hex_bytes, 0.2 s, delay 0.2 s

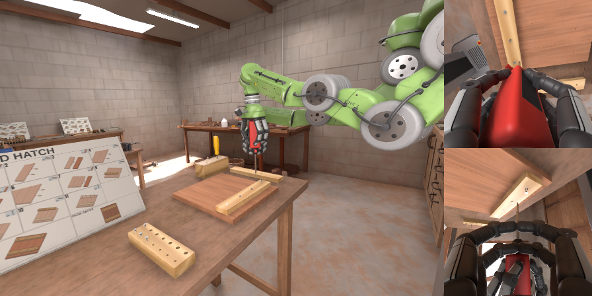R 130 209 835, -10 64 -76, 99 0 -13, 0, tips 18 -8 130, 18 5 130, -18 6 130, -18 -7 130. L 124 154 793, 4 100 -3, -61 5 79, 18, tips 21 16 144, 18 -18 145, -18 -16 145, -18 18 145. Base. Camera 364, -1 21 98, 100 6 0

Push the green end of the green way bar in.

8468007B3800800800FFF800800800800800800800800800800800800800800800800800800F9F800800800800800800800800800800800800800800800
